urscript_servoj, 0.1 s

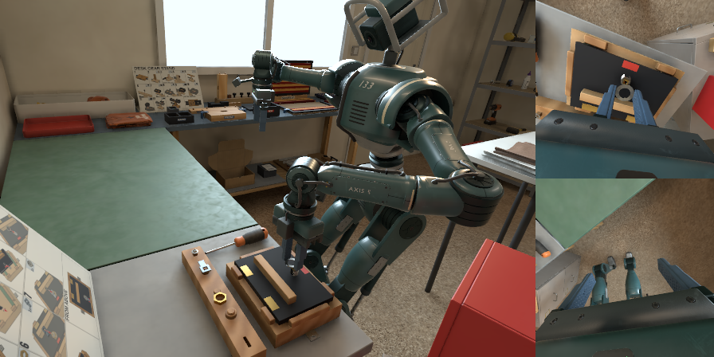R joints 91 43 -76 116 -83 103 -106, 388 -151 1054, 0 0 -100, 0 -100 0, 110. L joints 40 74 -46 108 76 -89 55, 397 398 899, 1 1 -100, -44 90 0, 30. Torso joints 409. Base. Camera 600 962 1376, -20 -88 -43, -98 19 7
servoj([1.5923, 0.7538, -1.3318, 2.0312, -1.4410, 1.7904, -1.8477]) # right
rq_move(0) # right
servoj([0.6932, 1.2922, -0.8016, 1.8785, 1.3324, -1.5507, 0.9611]) # left
rq_move(185) # left
set_torso([0.409])
set_base([0.000, 0.000, 0.0000])

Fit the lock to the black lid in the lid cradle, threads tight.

servoj([0.6574, 1.3015, -0.8119, 1.9112, 1.3196, -1.5229, 1.0510]) # left
rq_move(255) # left
